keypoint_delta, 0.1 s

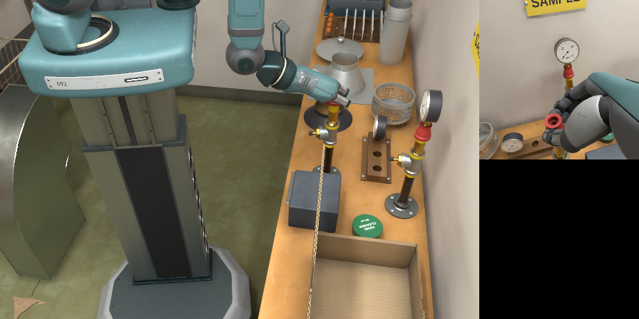R 178 595 811, 50 67 55, 73 2 -69, 18, tips 14 29 124, 21 60 125, 5 64 125. Base. Camera 862, -4 70 72, 100 5 0

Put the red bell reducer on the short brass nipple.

R500502500511500490490500510t501516496i499491496m500494498 B500500500
